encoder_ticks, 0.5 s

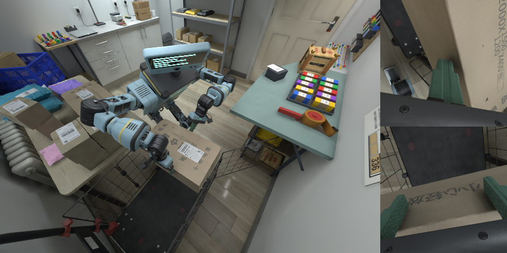R joints 10 124 21 103 114 -76 107, 499 -439 803, -4 -7 -100, -99 -15 5, 104. L joints 129 6 -81 96 -85 65 -114, 453 -160 811, -8 -55 -83, -37 -75 54, 0. Torso joints 200. Base. Camera 809 -548 1490, -44 46 -77, 74 67 -2
2158,3464,2291,3225,3343,1187,3261,104,3513,2121,1124,3142,1085,2787,747,0,200,0,0,2048

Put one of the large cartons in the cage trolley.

1984,3498,2284,3259,3269,1365,3353,104,3425,2139,1002,3209,845,2649,869,0,200,0,0,2048
